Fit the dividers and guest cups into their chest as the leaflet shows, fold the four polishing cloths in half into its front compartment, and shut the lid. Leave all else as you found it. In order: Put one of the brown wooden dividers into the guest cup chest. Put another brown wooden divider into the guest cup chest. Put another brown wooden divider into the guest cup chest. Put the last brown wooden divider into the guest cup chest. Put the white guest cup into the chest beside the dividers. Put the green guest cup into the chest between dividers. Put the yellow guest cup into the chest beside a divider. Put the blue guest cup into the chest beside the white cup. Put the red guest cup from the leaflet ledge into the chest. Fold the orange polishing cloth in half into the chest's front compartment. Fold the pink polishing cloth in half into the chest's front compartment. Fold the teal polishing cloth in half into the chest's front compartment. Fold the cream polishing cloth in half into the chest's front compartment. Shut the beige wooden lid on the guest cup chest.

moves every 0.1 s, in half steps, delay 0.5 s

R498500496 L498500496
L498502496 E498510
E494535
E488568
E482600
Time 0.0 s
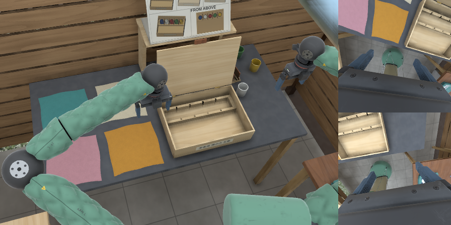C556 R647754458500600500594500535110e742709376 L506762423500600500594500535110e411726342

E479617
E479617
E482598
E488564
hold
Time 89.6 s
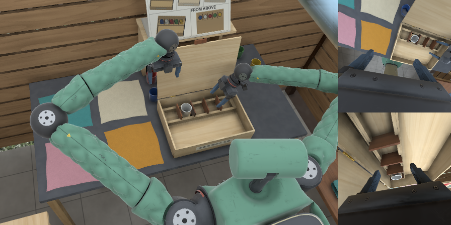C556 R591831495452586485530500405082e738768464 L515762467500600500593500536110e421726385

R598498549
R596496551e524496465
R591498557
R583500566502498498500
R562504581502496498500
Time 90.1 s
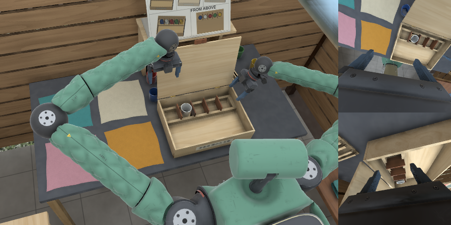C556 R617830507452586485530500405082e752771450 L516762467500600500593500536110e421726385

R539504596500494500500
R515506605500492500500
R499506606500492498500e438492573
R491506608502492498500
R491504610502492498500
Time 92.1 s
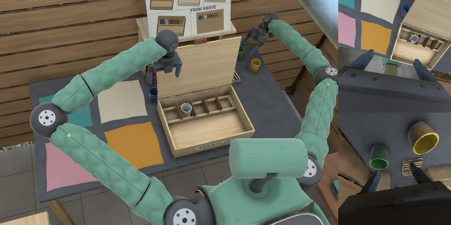C556 R640837594455586477546500411082e702775488 L516762467500600500593500536110e421726385

hold
R498502496
R492512496
R488522493
R484526493
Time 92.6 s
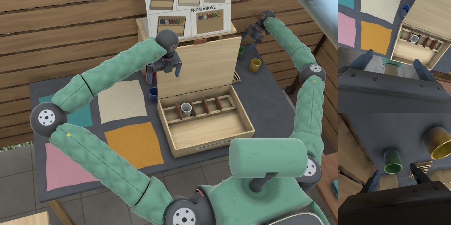C556 R639841602456587477546500411082e693777492 L516762467500600500593500536110e421726385

R484526493
R484526493
R484528493
R486526493
R488522493e475510511
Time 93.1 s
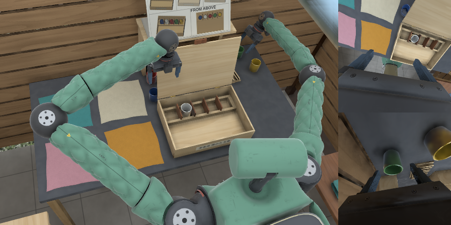C556 R637844602456587477546500411082e692779492 L515762467500600500593500536110e421726385

R492512496
hold
hold
hold
hold
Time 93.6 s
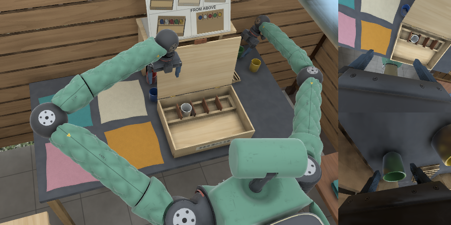C556 R634851601456587477546500411082e691782493 L515762467500600500593500536110e421726385

hold
R498498496
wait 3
R498498496500500500496
hold
R500498496500500500496
R500500498
R500500498500500500496
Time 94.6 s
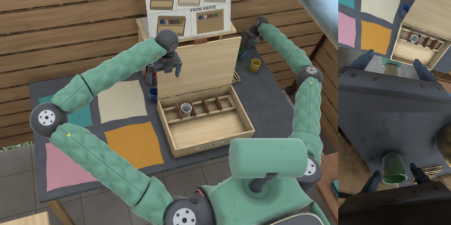C556 R633852601456587477546500411082e691782493 L515762467500600500593500536110e421726385

hold
R498498496500500500496
hold
R498498498500500500496
hold
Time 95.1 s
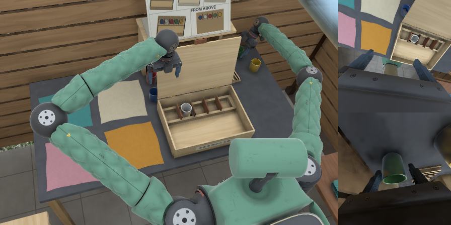C556 R633852601456587477546500411070e691782493 L516762467500600500593500536110e421726385

R500500496502500500496
R500500496
R500498496500500500496
hold
R498498498500500500496
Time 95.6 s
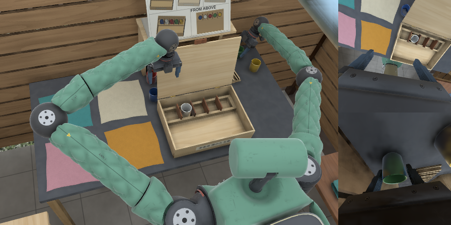C556 R633852601456586477546500411062e690782493 L516762467500600500593500536110e421726385

hold
hold
hold
R500482496
R500464496
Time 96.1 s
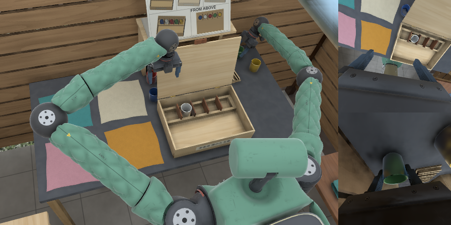C556 R633852601455587477546500411057e691782493 L515762467500600500593500536110e421726385

R500448494
R500444494
R500442494
R500442494
R501446484
R503450472
R509462448
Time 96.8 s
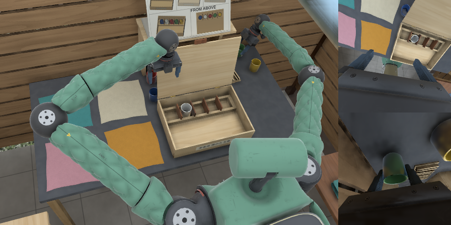C556 R633844600456587477546500411057e693778492 L516762467500600500593500536110e421726385

R513474429e570480467
R516480411
R517482401
R517482397
R515482399
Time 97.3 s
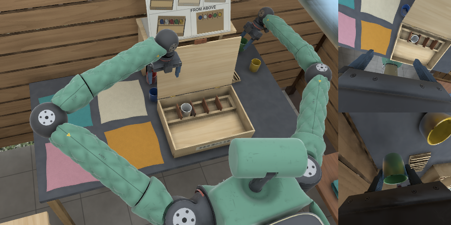C556 R634831596456587477546500411057e702772488 L515762467500600500593500536110e421726385

R513484397498500500500e571496447
R511486394498502500500e569494443
R505490394498506500500e563496445
R503496394498508500500e561502443
R499496396500510502506
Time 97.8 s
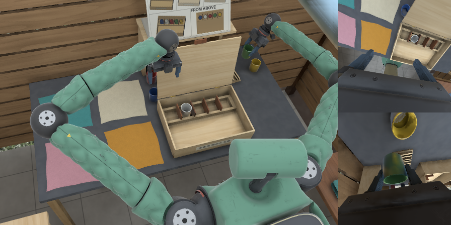C556 R638826573456587478546501411057e727768474 L516762466500600500593500536110e421726384

R499498394500510502500
R499500396498512500500
R495498396498512500500
R483498399500510500500
R469500402500508500500
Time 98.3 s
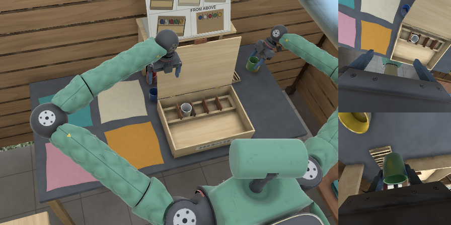C556 R640823547455587479542500409056e745768457 L515762467500600500593500536110e421725385

R446500415500506500500
R427500430e489494513
R413502444e472488537
R408500455
R410502462
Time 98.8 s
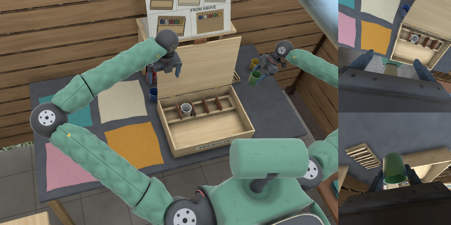C556 R638823521453587484532500405056e757770443 L516762467500600500593500536110e421726385

R414504466
R419506472
R421506476
R423508480e451490552
R423508482e445486553
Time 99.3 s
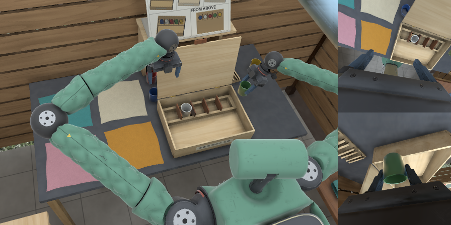C556 R618823505453587485530500405056e751768451 L515763467500600500593500536110e422726385

R425508482
R435510485
R453520488
R470530493
R486536495
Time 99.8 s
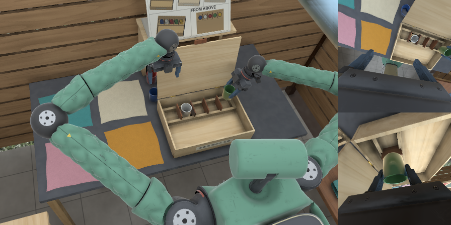C556 R597825499453587485530500405056e739766464 L516762467500600500593500536110e422726385

R496540496
R500538498
R500532498
R500518498
R500506498
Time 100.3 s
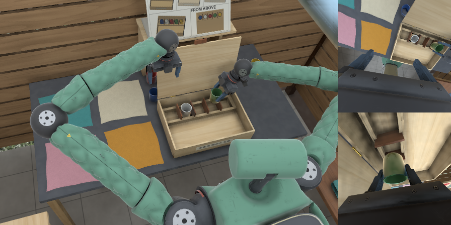C556 R584831497453587485530500405056e730767471 L515762467500600500593500536110e422726385

hold
hold
hold
hold
hold
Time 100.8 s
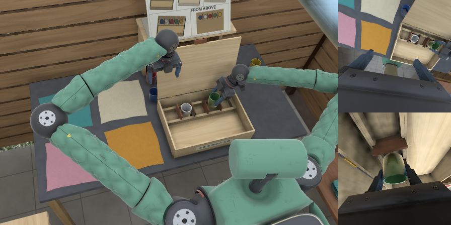C556 R584838497453587485530500405056e730770471 L515762467500600500593500536110e422726385

hold
R498510498
R500520498
R500524498e494502506
R500524498
R498522496
R498524496
R498522498
R500524498
R500522498
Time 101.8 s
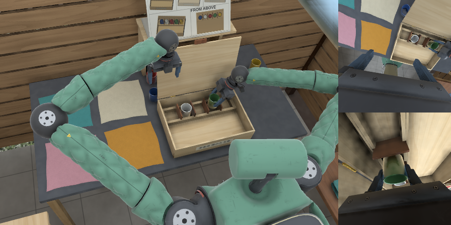C556 R584842497453587485530500405056e729770472 L515762467500600500593500536110e421725385

R500520498500502500500
R500512498
hold
hold
R498502498500500500524
